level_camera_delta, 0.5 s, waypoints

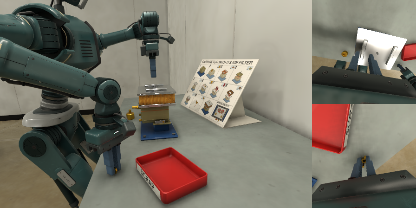R -128 280 427, 0 100 1, -51 0 -86, 13. L -15 70 764, 1 100 0, 7 0 -100, 28. Base. Camera 295, -1 25 97, 100 5 0

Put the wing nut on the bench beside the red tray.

R500501500500500500517 L499535503500498502472
